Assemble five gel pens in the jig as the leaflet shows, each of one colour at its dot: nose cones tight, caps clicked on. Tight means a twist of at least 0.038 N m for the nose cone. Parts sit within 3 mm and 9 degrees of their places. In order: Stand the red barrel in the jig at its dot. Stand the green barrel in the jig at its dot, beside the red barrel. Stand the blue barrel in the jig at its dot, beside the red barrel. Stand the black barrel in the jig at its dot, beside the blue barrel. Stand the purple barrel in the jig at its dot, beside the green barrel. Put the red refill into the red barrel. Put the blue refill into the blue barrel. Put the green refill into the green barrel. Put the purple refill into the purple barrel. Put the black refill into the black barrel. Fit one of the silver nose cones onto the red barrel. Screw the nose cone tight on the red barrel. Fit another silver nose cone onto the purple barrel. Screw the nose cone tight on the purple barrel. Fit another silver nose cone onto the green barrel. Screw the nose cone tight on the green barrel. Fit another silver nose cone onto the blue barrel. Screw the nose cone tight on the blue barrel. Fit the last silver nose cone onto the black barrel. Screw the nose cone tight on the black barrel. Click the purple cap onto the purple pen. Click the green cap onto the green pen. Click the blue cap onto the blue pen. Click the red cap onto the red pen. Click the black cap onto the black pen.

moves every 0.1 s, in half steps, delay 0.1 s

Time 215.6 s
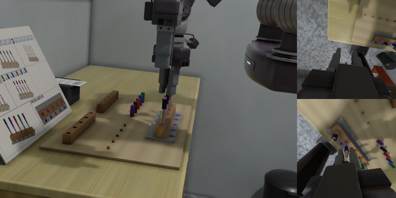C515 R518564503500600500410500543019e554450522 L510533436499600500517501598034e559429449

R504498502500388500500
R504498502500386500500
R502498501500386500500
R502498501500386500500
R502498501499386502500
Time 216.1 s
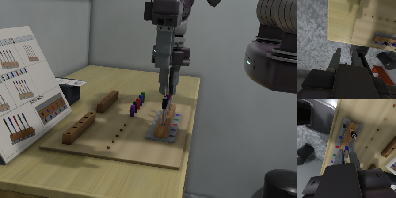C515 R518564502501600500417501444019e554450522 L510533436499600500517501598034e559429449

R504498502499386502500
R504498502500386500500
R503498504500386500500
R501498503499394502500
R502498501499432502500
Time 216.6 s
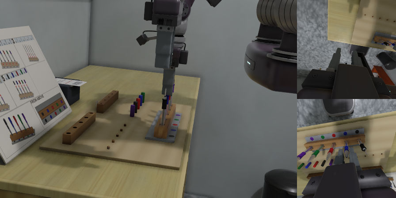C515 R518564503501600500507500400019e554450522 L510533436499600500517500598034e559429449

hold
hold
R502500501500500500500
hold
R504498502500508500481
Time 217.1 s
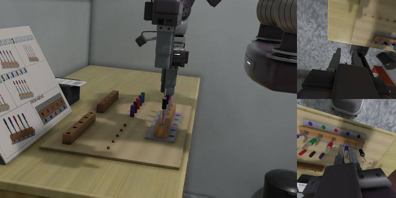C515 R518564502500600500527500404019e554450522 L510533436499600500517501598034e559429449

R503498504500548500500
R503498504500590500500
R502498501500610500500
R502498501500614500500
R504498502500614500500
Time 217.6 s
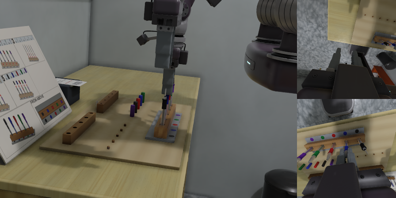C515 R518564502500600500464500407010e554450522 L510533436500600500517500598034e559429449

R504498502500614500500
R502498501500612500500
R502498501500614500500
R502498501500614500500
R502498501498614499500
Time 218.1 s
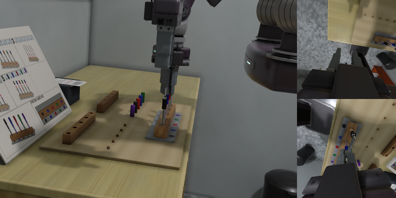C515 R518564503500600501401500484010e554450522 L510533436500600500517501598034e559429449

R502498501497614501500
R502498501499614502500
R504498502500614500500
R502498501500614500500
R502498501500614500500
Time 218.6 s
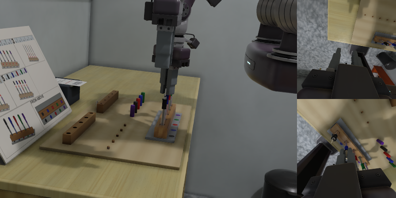C515 R518564503500600501437500577010e554450522 L510533436499600500517501598034e559429449

R502498501499614502500
R502498501499614502500
R502498501497614501500
R502498501497612501500
R502498501500614500500
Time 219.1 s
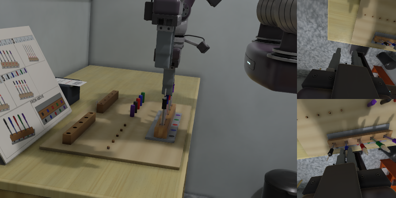C515 R518564502500600500535500594010e554450522 L510533436499600500517501598034e559429449

R502498501500614500500
R502498501499614502500
R504498502499614502500
R504500502499614502500
R502500501500614500500
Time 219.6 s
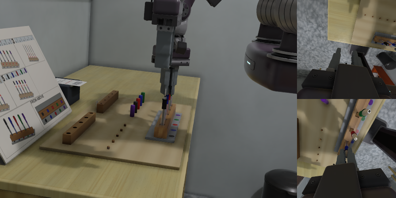C515 R518564502500600500599500517010e554450522 L510533436499600500517500598034e559429449

R502498501500614500500
R502498501499614502500
R502498501499606502500
R502498501499568502500
hold
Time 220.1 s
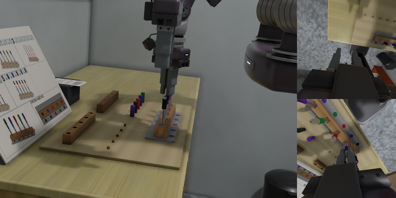C515 R518564502500600500569500427010e554450522 L510533436499600500517501598034e559429449

R502498501500504500500
hold
hold
R503498504499454502510
R503498504499410502509
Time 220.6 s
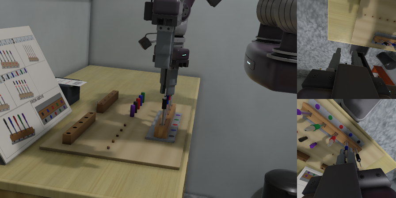C515 R518564502501600501567500426010e554450522 L510533436500600500517500598034e559429449

R504498502500390500500
R502498501500388500500
R502498501500388500500
R502498501500388500500
R504498502500388500500
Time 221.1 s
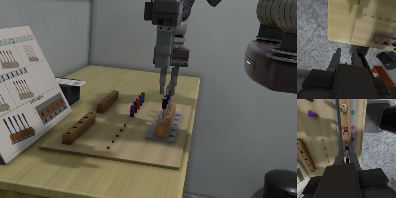C515 R518564502500600500599500517019e554450522 L510533436500600500517500598034e559429449

R504498502500390500500
R504498502500390500500
R502498501500388500500
R501498503500388500500
R501500503500390500500
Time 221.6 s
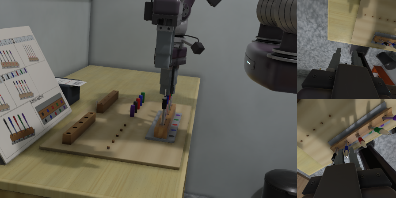C515 R518564502500600500537500593019e554450522 L510533436499600500517500598034e559429449

R504500502500390500500
R504498502500390500500
R502498501502388501500
R502498501501388503500
R502498501500388500500
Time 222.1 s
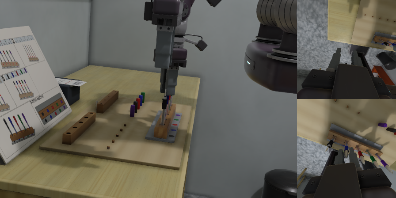C515 R518564502500600501441500581019e554450522 L510533436499600500517501598034e559429449

R504498502500388500500
R504498502500388500500
R504498502500388500500
R501498503500388500500
R501498503499396502500
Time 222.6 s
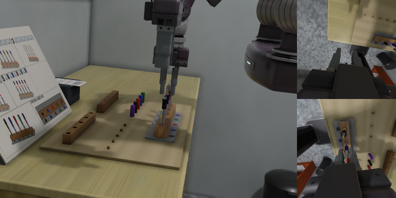C515 R519564503501600500400501492019e554450522 L510533436499600500517501598034e559429449

R502498501499434502500
R504498502500476500500
hold
hold
R502498501500544500481
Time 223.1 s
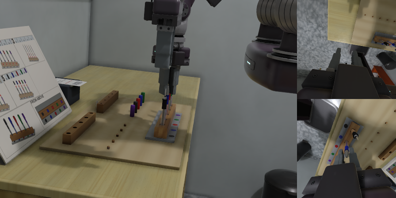C515 R519564503501600500411501454019e554450522 L510533436499600500517500598034e559429449

R502498501500588500500
R502500501500610500500
R502500501500610500500
R502498501500610500500
R502498501500610500500
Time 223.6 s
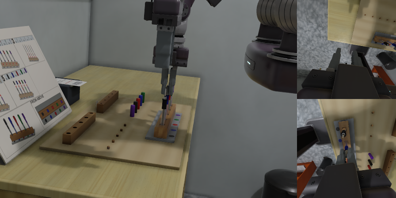C515 R518564503501600500405501532010e554450522 L510533436499600500517501598034e559429449

R502500501499610502500
R502500501499610502500
R504498502500610500500
R502498501500610500500
R502498501500610500500
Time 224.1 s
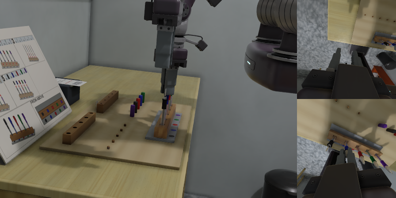C515 R518564503500600500476500597010e554450522 L510533436499600500517501598034e559429449

R502500501500610500500
R501500503499608502500
R503498504499604502500
R504498502497584501500
R502498501500560500500
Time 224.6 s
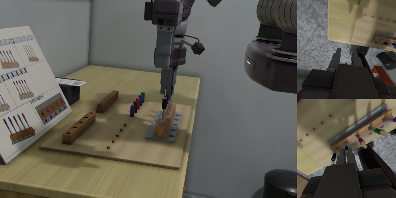C515 R518564503500600500567500574010e554450522 L510533436499600500517500598034e559429449

R502498501500548500500
R502498501500544500500
R502498501499534502500
R502498501499522502500
R502498501500498500500
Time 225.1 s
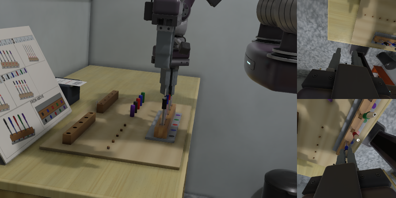C515 R518564502500600500590500544010e554450522 L510533436499600500517500598034e559429449

hold
R502498501500496500500
hold
hold
R504498502500500500524
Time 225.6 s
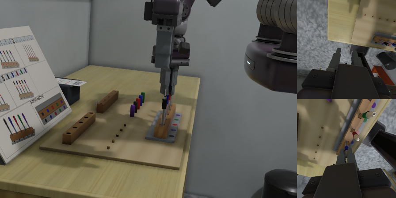C515 R518564502501600501589499546010e554450522 L510533436499600500517501598034e559429449

hold
hold
hold
hold
R501488503
R501474503
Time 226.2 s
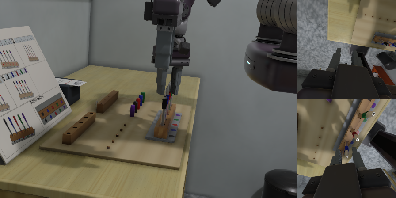C515 R519564502501600501589499546034e554450522 L510533436500600500517500598034e559429449

R500458504
R495446509
R481452520500496500500
R467470530500490500500
R452492541500482500500
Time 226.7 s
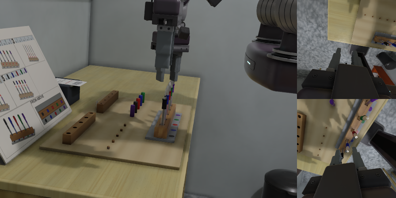C515 R515553505500600500588499548034e556444526 L510533436499600500517500598034e559429449

R440510548500474500500
R432524555499466502500
R431532557501464503500
R430536558501464503500
R430536558501464503500
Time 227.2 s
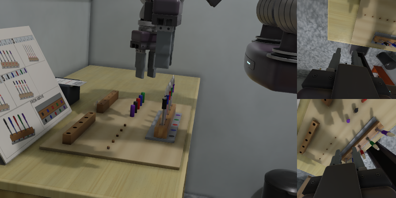C515 R498558518501600500572500569034e544453533 L509533436499600500517501598034e559429449

R430536558501464503500
R429536560501464503500
R429536560501462503500
R430536558501462503500
R428536557501464503500
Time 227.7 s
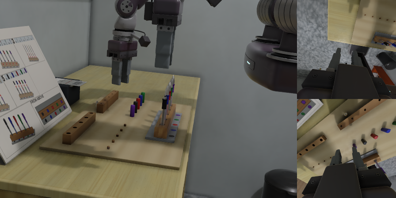C515 R479568533500600500545500589034e532469541 L510533436499600500517501598034e559429449

R431536557503464504500
R439534550502468505500
R450532540500474504500
R469528525501482503500
R486524513
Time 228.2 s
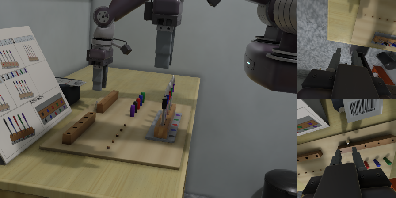C515 R464577546500600499519501598034e525487547 L510533436499600500517501598034e559429449

R495514504
hold
hold
hold
R502512501
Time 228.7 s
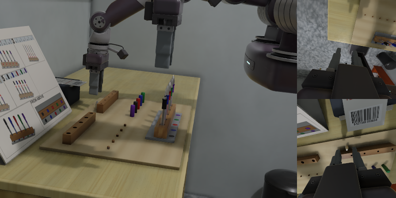C515 R462580546499600500517500599034e524489547 L510533436499600500517501598034e559429449

R502526501
R502538501
R502542501
R504538500
R503530499
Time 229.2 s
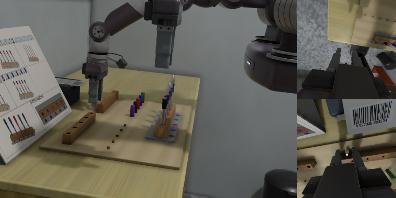C515 R462589546499600500517500599034e524497547 L510533436499600500517501598034e559429449

R502518501
R502510501
R502504501
hold
hold
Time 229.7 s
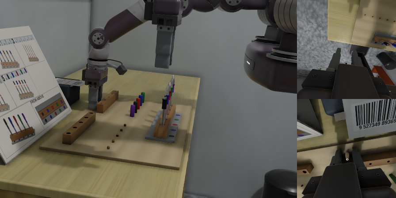C515 R462592546499600500517500599034e524501547 L510533436499600500517501598034e559429449

R502496501500500500466
hold
hold
hold
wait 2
R504482502
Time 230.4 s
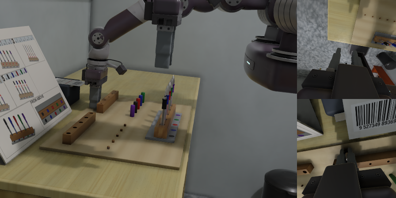C515 R462592546499600500517500599010e524501547 L510533436499600500517501598034e559429449

R504464502500498500500
R504442500498492499500e497444501 Le498502499
R509426496498484499500e501432498
R515424488500476500500e511430492
R526432475501472498500e514430485 Le498502499
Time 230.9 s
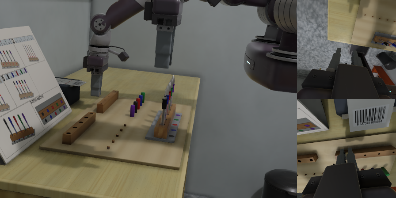C515 R463578545498600499506501600010e525485547 L510533436500600500517501598034e559429449

R541444460501468498500
R551452448501466498500
R559462438501464498500
R563470434499462497500
R564474432498462499500
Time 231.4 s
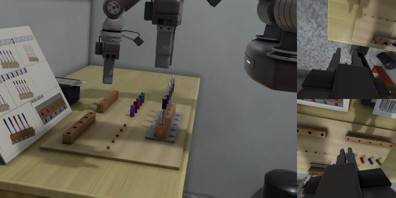C515 R476566531499600500475500597010e532467539 L510533436500600500517501598034e559429449

R564476432498462499500
R567476431498462499500
R567476431499462497500
R567476431501462498500
R564478432500462500500
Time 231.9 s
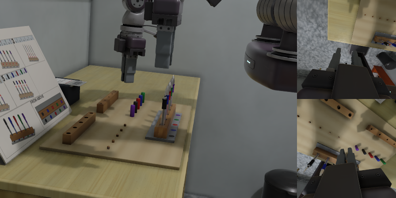C515 R492560513499600499444500583010e542455529 L510533436500600500517501598034e559429449

R566478433498462499500
R566476433498462499500
R566476433498462499500
R563478434501462498500
R558482440501468498500
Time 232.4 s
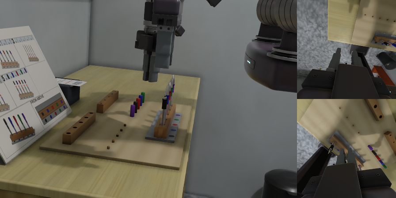C515 R509554496499600499420500560010e552448520 L510533436500600500517501598034e559429449

R548490450498474499500
R532502469498484499500
R516510486
R507510495
hold
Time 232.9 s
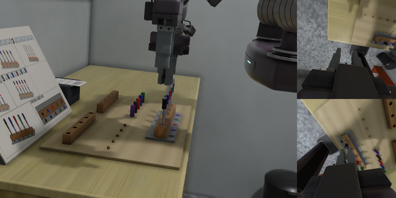C515 R515555488500600499413500550010e555447516 L510533436500600500517501598034e559429449

hold
hold
R504500502
R504504502
R502508501
R502510501
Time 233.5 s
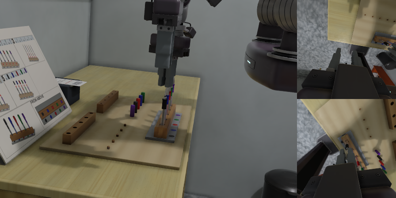C515 R515556488500600499413500550010e555448516 L510533436499600500517501598034e559429449

R502510501
R503510504
R503510504
R502510501
R502510501
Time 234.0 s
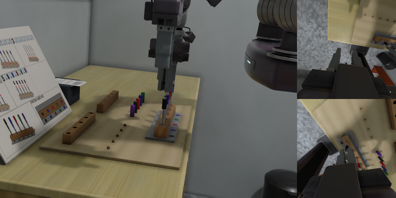C515 R515559488500600499413500550010e554450515 L510533436499600500517501598034e559429449

R502510501
R504510502
R504510502
R504510502
R502510501
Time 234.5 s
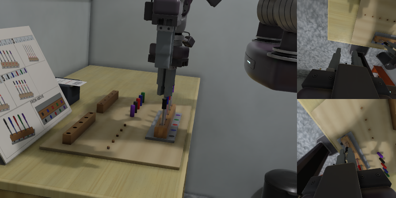C515 R516562488500600499413500550010e553452514 L510533436499600500517501598034e559429449

R502508501
hold
hold
R501500503500500500510
R501500503500500500509
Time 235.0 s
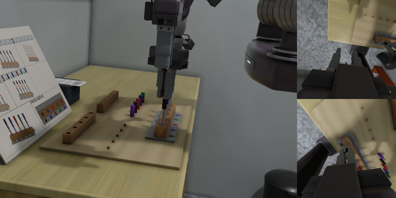C515 R515564488500600499413500550019e552452514 L510533436499600500517501598034e559429449

hold
hold
R504496502
R507498508
R509498513503492499500
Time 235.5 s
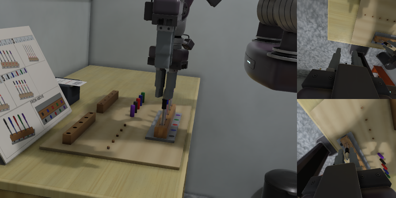C515 R516564488500600499413500550019e552452514 L510533436499600500517500598034e559429449

R507498513503456499500
R502498505502416501500
R502498501500394500500
R502498501500390500500
R504498502500390500500
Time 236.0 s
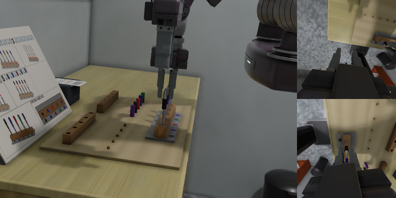C515 R516564490501600500402501480019e552452515 L509533436500600500517500598034e559429449

R504498502501390503500
R502498501501390503500
R502498501500390500500
R502498501500390500500
R501498503499390502500
